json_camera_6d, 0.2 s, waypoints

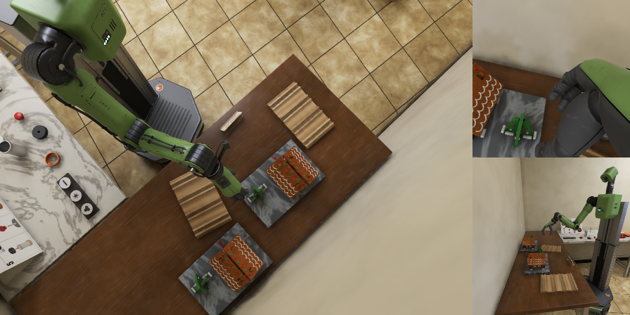R 8 79 1147, 25 -2 97, 50 86 -11, 56, tips 12 16 125, 21 91 125, 4 83 125, -12 84 122. Base. Camera 1397, 0 -16 -99
{"arm": {"position": [0.008, 0.079, 1.147], "rotation": [0.828, -0.514, -0.226, 0.501, 0.858, -0.113], "gripper": 0.056, "thumb": [0.012, 0.016, 0.125], "index": [0.021, 0.091, 0.125], "middle": [0.004, 0.083, 0.125], "ring": [-0.012, 0.084, 0.122]}, "base": [0.000, 0.000, 0.000]}

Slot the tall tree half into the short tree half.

{"done": true}
